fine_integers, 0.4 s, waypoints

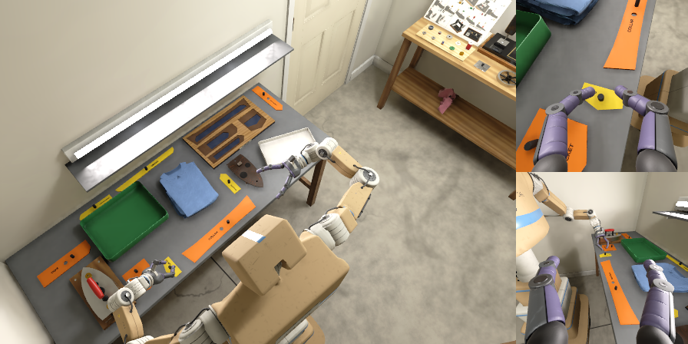R 368 -283 332, 9 98 -17, 99 -10 -4, 126, tips 0 -74 146, 0 74 147. L 440 233 72, 30 -64 -71, -91 -42 0, 29, tips 0 28 145, 0 -18 144. Base. Camera -198 225 1684, 40 -32 -86, -63 -78 0
36804,-28280,33151,-14305,-12456,-11608,12610,0,-7437,14613,0,7361,14675,43954,23302,7207,21674,-13879,8992,2909,0,2750,14464,0,-1818,14435,0,0,0

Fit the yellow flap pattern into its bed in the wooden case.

36772,-28246,33145,-14305,-12465,-11617,12610,0,-7436,14613,0,7361,14675,43851,23317,7375,21681,-13873,8988,3755,0,2753,14574,0,-2667,14671,-1,0,1
